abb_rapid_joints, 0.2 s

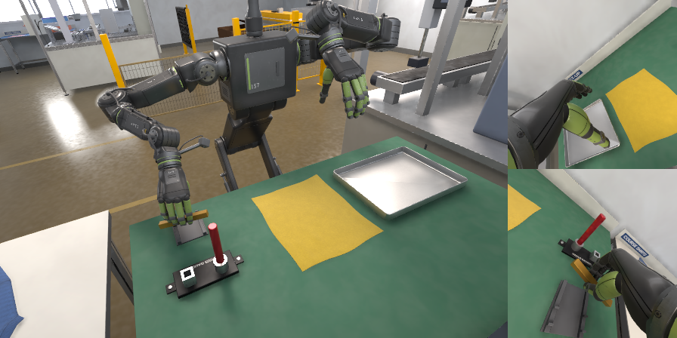R joints -4 79 -5 114 45 -50 44, 465 -435 79, 15 -5 -99, 98 -13 16, 9, tips 17 34 124, 20 60 125, 4 56 125, -13 53 121, -28 54 109. L joints 103 18 -77 98 68 -98 76, 495 3 300, 0 0 -100, -100 0 0, 96, tips 15 12 123, 21 -106 124, 4 -106 125, -13 -107 122, -28 -104 102. Torso joints 386. Base. Camera 1005 -453 571, -76 31 -57, 42 90 -7
T_ROB_R: MoveAbsJ [-3.8,79.0,-5.1,114.0,44.8,-49.9,44.1], vmax, fine, tool0;
T_ROB_R: g_MoveTo 9.0;
T_ROB_R: Set_thumb [16.8,34.0,124.3];
T_ROB_R: Set_index [20.2,59.7,125.2];
T_ROB_R: Set_middle [3.9,56.4,125.3];
T_ROB_R: Set_ring [-12.5,53.4,121.2];
T_ROB_R: Set_little [-27.6,54.4,109.5];
T_ROB_L: MoveAbsJ [103.0,17.9,-77.1,98.2,68.0,-97.8,76.2], vmax, fine, tool0;
T_ROB_L: g_MoveTo 96.0;
T_ROB_L: Set_thumb [15.1,12.0,123.1];
T_ROB_L: Set_index [21.1,-105.7,124.2];
T_ROB_L: Set_middle [4.0,-106.2,125.3];
T_ROB_L: Set_ring [-12.5,-106.9,121.5];
T_ROB_L: Set_little [-28.1,-104.4,102.2];
Set_torso [385.8];
Set_base [0.0,0.0,0.0];

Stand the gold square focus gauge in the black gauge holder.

T_ROB_R: MoveAbsJ [-15.2,74.7,7.8,114.4,38.3,-45.2,54.7], vmax, fine, tool0;
T_ROB_R: g_MoveTo 0.0;
T_ROB_R: Set_thumb [17.0,59.2,114.2];
T_ROB_R: Set_index [20.0,45.1,119.9];
T_ROB_R: Set_middle [4.8,48.3,121.8];
T_ROB_R: Set_ring [-11.8,50.8,120.6];
T_ROB_R: Set_little [-27.5,54.3,109.5];
T_ROB_L: MoveAbsJ [103.1,17.9,-77.1,98.2,68.0,-97.8,76.2], vmax, fine, tool0;
Set_base [0.1,0.0,0.0];
